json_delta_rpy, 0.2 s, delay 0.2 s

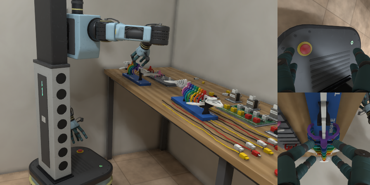R 419 -116 880, 18 55 -81, -94 33 1, 35, tips 18 -26 131, 19 25 131, -19 25 131, -19 -25 131. L 126 108 345, 19 -49 -85, -5 -87 49, 112, tips 19 66 131, 19 -66 131, -19 -66 131, -19 66 131. Base. Camera -764 -1355 1173, 67 69 -27, 73 -68 5

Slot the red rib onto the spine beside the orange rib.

{"right": {"position": {"x": 9.7, "y": 4.7, "z": 17.1}, "grip": 0.32}}
